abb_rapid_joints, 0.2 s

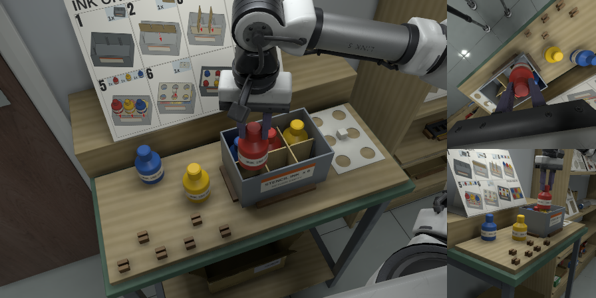R joints 50 105 -66 120 -64 102 -86, 599 91 225, 0 0 -100, 30 95 0, 29. Torso joints 589. Camera 199 205 716, 60 -9 -79, -20 -98 -5
MoveAbsJ [49.6,105.4,-66.0,120.0,-64.1,102.0,-86.2], vmax, fine, tool0;
g_MoveTo 29.1;
Set_torso [589.1];

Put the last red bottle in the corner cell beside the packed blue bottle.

MoveAbsJ [49.9,104.5,-67.1,121.2,-65.3,101.2,-86.0], vmax, fine, tool0;
g_MoveTo 0.0;
